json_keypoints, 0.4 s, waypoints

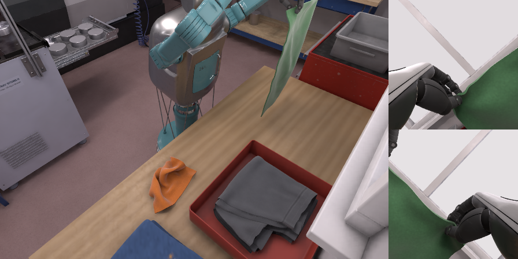R 519 3 537, 58 9 -81, 80 13 59, 0, tips 15 43 123, 23 54 125, 5 54 125. L 515 222 538, 59 4 -81, -80 -4 -59, 0, tips 17 -44 122, 24 -57 125, 4 -55 124. Base. Camera 817 -874 867, -44 51 -74, 76 65 0
{"right": {"points": [449.1, -7.9, 634.0, 511.0, 2.0, 531.2, 526.9, 4.6, 543.0], "thumb": [15.2, 43.3, 123.0], "index": [23.3, 54.0, 125.1], "middle": [4.7, 54.0, 124.5]}, "left": {"points": [443.7, 217.8, 634.8, 506.7, 221.6, 532.2, 522.8, 222.5, 544.1], "thumb": [17.2, -43.8, 122.0], "index": [23.9, -56.7, 125.4], "middle": [4.1, -54.6, 124.1]}, "base": [0.0, 0.0, 0.000]}

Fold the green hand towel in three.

{"right": {"points": [450.0, -8.2, 634.7, 510.8, 2.0, 531.2, 526.9, 4.5, 542.9], "thumb": [18.6, 67.3, 111.3], "index": [19.4, 37.1, 117.1], "middle": [4.7, 45.9, 120.8]}, "left": {"points": [443.9, 217.4, 635.4, 506.2, 221.0, 532.4, 522.3, 221.9, 544.2], "thumb": [18.6, -64.3, 111.6], "index": [19.8, -39.3, 116.8], "middle": [4.5, -47.6, 120.5]}, "base": [0.0, -0.4, 0.000]}
